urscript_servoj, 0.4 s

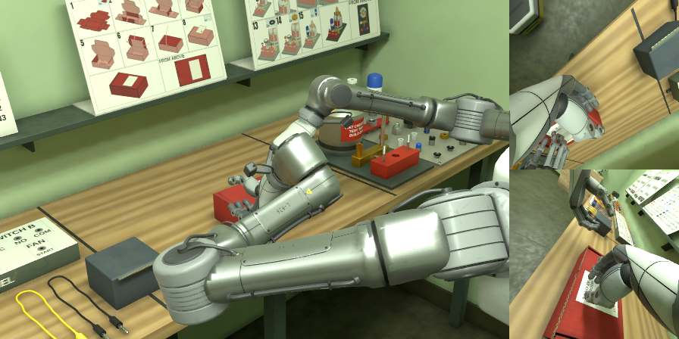R joints 69 31 -50 84 86 -69 -26, 704 17 900, 5 2 -100, 10 100 2, 24, tips 15 30 134, 25 71 135, 6 71 136, -11 71 131. L joints 54 56 -58 132 33 -91 -97, 656 211 951, 98 5 -18, 18 1 98, 39, tips 14 -23 135, 25 -78 136, 6 -78 136, -12 -79 131. Torso joints 630. Base. Camera -320 886 1573, 72 -54 -43, -61 -79 -2
servoj([1.2123, 0.5368, -0.8778, 1.4726, 1.5083, -1.2087, -0.4521]) # right
rq_move(196) # right
set_thumb([0.015, 0.030, 0.134]) # right
set_index([0.025, 0.071, 0.135]) # right
set_middle([0.006, 0.071, 0.136]) # right
set_ring([-0.011, 0.071, 0.131]) # right
servoj([0.9363, 0.9789, -1.0127, 2.3119, 0.5712, -1.5950, -1.6989]) # left
rq_move(160) # left
set_thumb([0.014, -0.023, 0.135]) # left
set_index([0.025, -0.078, 0.136]) # left
set_middle([0.006, -0.078, 0.136]) # left
set_ring([-0.012, -0.079, 0.131]) # left
set_torso([0.630])
set_base([0.000, 0.000, 0.0000])

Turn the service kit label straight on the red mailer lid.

servoj([1.1895, 0.7032, -0.8410, 1.6532, 1.4055, -1.2271, -0.0582]) # right
rq_move(137) # right
set_thumb([0.013, 0.018, 0.134]) # right
set_index([0.025, 0.083, 0.135]) # right
set_middle([0.006, 0.083, 0.136]) # right
set_ring([-0.011, 0.084, 0.132]) # right
servoj([0.9356, 0.9787, -1.0134, 2.3119, 0.5698, -1.5947, -1.6985]) # left
set_thumb([0.014, -0.023, 0.134]) # left
